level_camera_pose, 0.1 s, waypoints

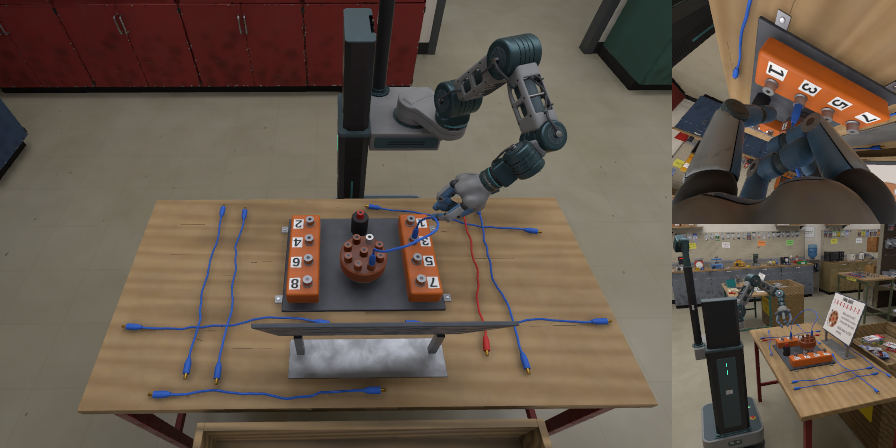R 287 820 695, -61 79 5, -28 -16 -95, 24, tips 0 -26 157, -15 0 130, 0 16 157, 23 0 97. Base. Camera 990, 0 78 62, 100 0 0
R572705424439579505472484405024t500500500i500500500m500500500r500500500 B500500500

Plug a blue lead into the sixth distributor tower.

R572703425453587514444483419023t500499501i498500497r501500502
